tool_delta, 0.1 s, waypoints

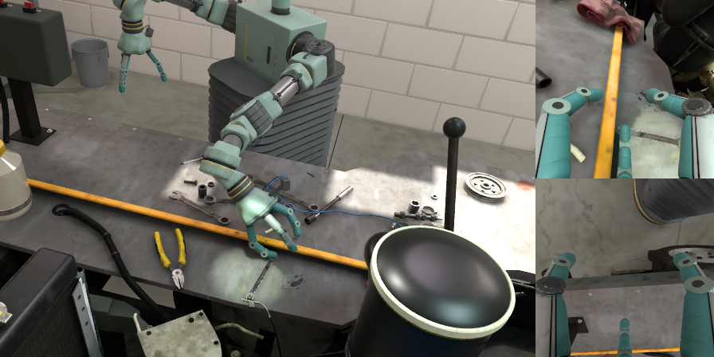R -348 676 1377, 0 100 0, 65 0 -76, 142, tips 0 -82 147, 71 41 147, -71 41 147. L 110 771 785, 69 64 -35, 18 -61 -77, 69, tips 0 43 145, 37 -22 146, -36 -21 145. Camera 796, 5 60 80, 100 -9 0

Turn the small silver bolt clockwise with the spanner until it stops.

R499501500 L503506493500500500503t500499500i500500500m494496501
